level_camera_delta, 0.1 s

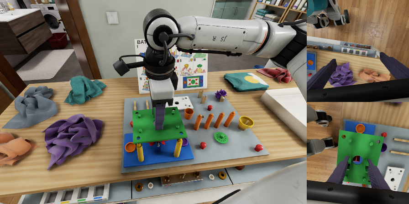R 13 334 282, 0 100 1, -12 -1 99, 52. L -407 165 20, 0 100 0, -91 0 -41, 128. Base. Head -24 43. Camera 519, 0 68 73, 100 0 0

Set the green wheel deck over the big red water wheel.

R500508497499500500490 L500500500 E499500
